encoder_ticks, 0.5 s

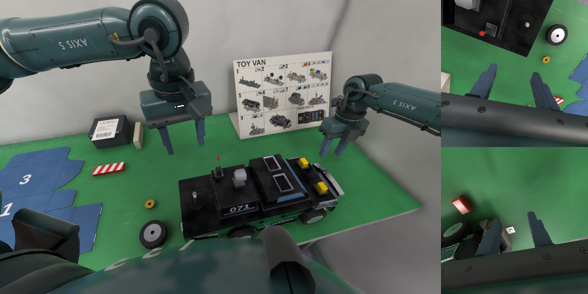R joints 90 26 -103 60 -82 86 10, 572 -215 93, -11 -5 -99, 38 -92 0, 42. L joints 104 49 -85 125 -73 97 114, 344 165 248, 0 0 -100, -60 80 0, 56. Torso joints 382. Base. Head 16 46. Camera 107 22 511, 67 19 -72, 27 -96 0
3074,2345,879,2727,1112,3028,2164,42,3235,2609,1078,3473,1213,3152,3350,56,382,0,0,2048,2225,2568

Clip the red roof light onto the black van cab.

3042,2189,881,2679,1105,3038,2170,42,3141,2855,1037,3486,1089,3121,3199,56,382,0,0,2048,2224,2568
